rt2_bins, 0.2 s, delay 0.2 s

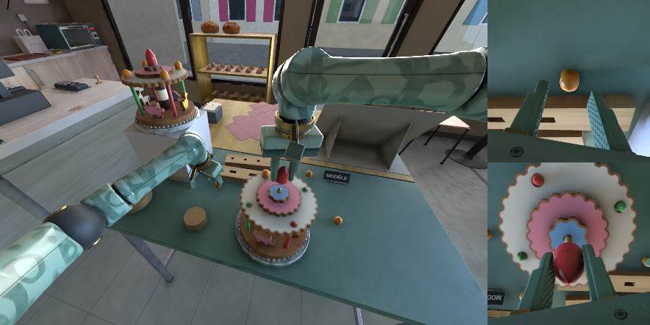R 457 -91 244, 0 0 -100, -4 100 0, 29. L 623 110 54, 29 -18 -94, 53 85 0, 42. Base. Head 0 41. Camera 169 0 537, 75 0 -66, 0 -100 0

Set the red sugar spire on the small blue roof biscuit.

0 128 128 128 128 128 128 194 128 128 128 128 128 128 157 128 128 128 128 128
